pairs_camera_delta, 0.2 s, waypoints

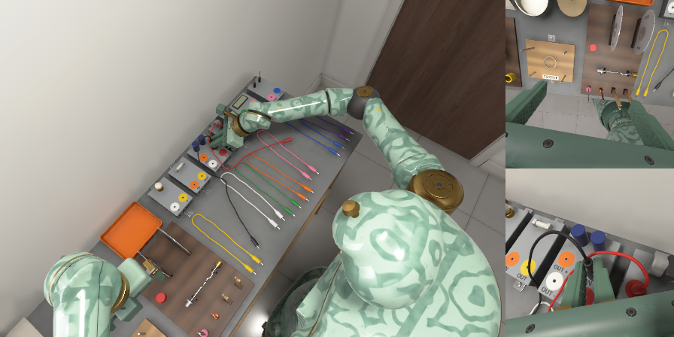R -127 -88 1058, -70 31 64, 2 -90 44, 11. L -226 250 612, 0 45 89, 67 -66 34, 110. Base. Camera 974, 0 -45 -89

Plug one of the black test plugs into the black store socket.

R: position x=+5 y=+1 z=+10 rotation rx=+0.1 ry=+0.0 rz=+0.0 grip=-11 | L: position x=+0 y=+0 z=+0 | base forward=+0 left=+0 turn_left=+0.0
